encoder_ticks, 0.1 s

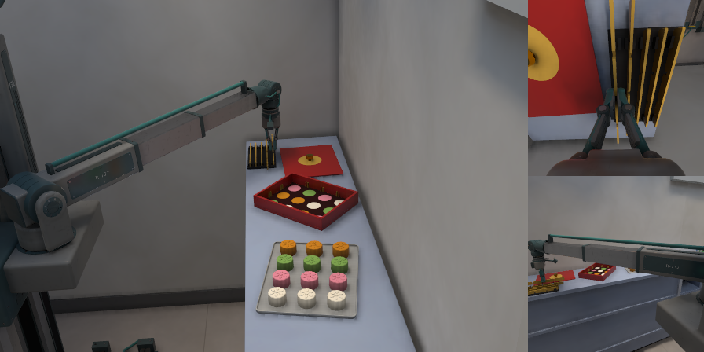R joints -46 92 247 247 0 -92 -43, 712 687 53, 0 0 -100, -100 2 0, 3. Torso joints 600. Base. Camera 670 -1399 938, 0 90 -44, 100 -3 -6
1524,3100,247,247,2048,996,1558,3,600,0,0,2048

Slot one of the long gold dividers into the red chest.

1555,3122,232,232,2048,974,1481,0,600,0,0,2048
